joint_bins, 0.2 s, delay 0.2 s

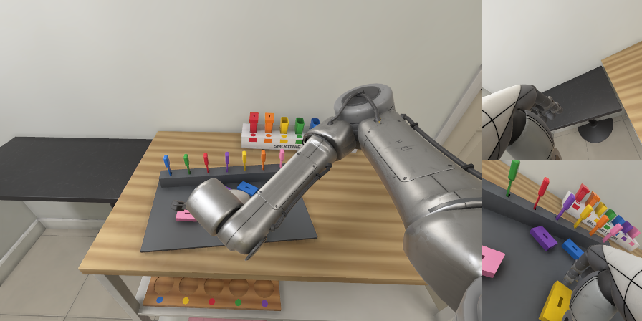R joints 81 44 -99 139 52 -106 154, 494 -119 829, 0 0 -100, 78 -63 0, 35, tips 13 15 134, 16 85 136, 7 47 80, -11 44 71. L joints 61 89 -31 129 82 -85 57, 561 354 1128, 0 0 -100, -100 0 0, 104, tips 9 10 133, 25 -112 135, 7 -113 135, -11 -113 131. Torso joints 640. Base. Head -18 39. Camera 136 -25 1349, 73 -24 -63, -31 -95 0

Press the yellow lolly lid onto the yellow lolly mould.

140 142 136 131 140 134 114 45 130 138 124 129 119 124 128 128 126 128 128 127 128 128 128 128 128 128 128 255 128 128 128 128 128 128 128 128 128 128 128 128 128 128 128 128 128 128
